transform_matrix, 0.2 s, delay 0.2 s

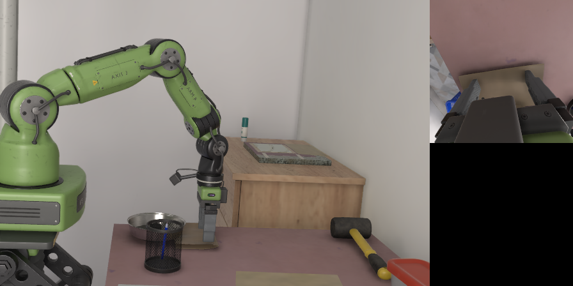R 439 178 21, 0 0 -100, 1 -100 0, 94. Camera 247 -1250 493, 14 98 -17, 99 -13 7
matrix: 1.000 0.008 -0.001 0.439 0.008 -1.000 -0.002 0.178 -0.001 0.002 -1.000 0.021; gripper: 0.094

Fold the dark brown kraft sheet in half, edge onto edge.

matrix: 1.000 0.008 0.001 0.439 0.008 -1.000 -0.001 0.177 0.001 0.001 -1.000 0.012
